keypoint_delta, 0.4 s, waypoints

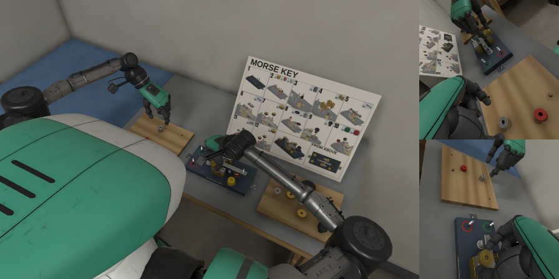R 20 774 554, 0 100 0, -46 0 89, 15, tips 15 26 125, 15 69 126, 6 44 69, -10 41 62, -22 41 57. L -176 771 742, 0 100 0, -88 0 47, 32, tips 15 -15 124, 15 -79 126, 6 -44 74, -10 -40 66, -21 -39 59. Base. Camera 849, 0 77 64, 100 -1 0

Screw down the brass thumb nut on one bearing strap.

R500499500495501510506500489t482509500i517492500m500500500r500500500l500500500 L500500500504500498496500503t500500500m500500500r500500500l500500500 B500500500
